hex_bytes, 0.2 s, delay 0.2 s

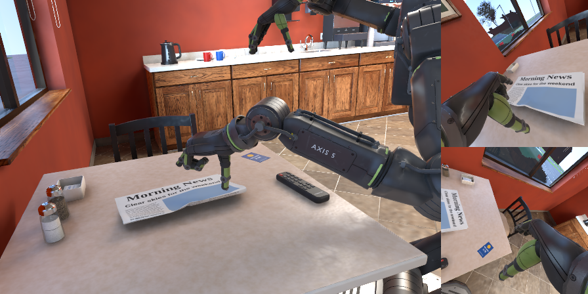R 145 47 979, 0 100 0, -89 0 45, 96, tips 15 -12 123, 21 106 124, 4 106 125, -13 107 122, -28 104 102. L -59 285 651, -27 93 25, 86 35 -38, 72, tips 15 12 123, 16 -106 124, 6 -44 74, -10 -40 66, -21 -39 60. Camera 393, -2 33 94, 100 6 0

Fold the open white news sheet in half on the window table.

80080080080080080000080080080080080080080080080080080080080080080085281582478977066D41C800800800800800800800800800800800800800800800
